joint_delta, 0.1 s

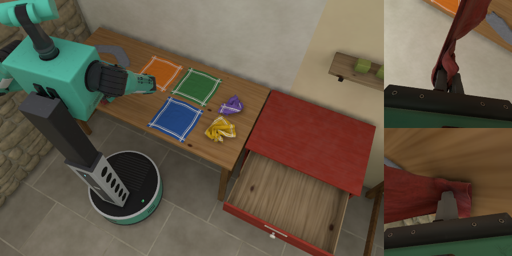R joints 40 0 -109 66 -154 27 -61, 379 199 819, 16 56 -82, -23 -78 -58, 0. L joints -12 48 -33 109 -91 -10 -32, 480 232 1038, 84 -49 -23, 38 84 -38, 5. Torso joints 938. Base. Camera -537 -849 2385, 48 20 -85, 34 -94 -4

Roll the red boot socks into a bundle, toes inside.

R499497496494504500498501 L508499489489501499731495 B500500500
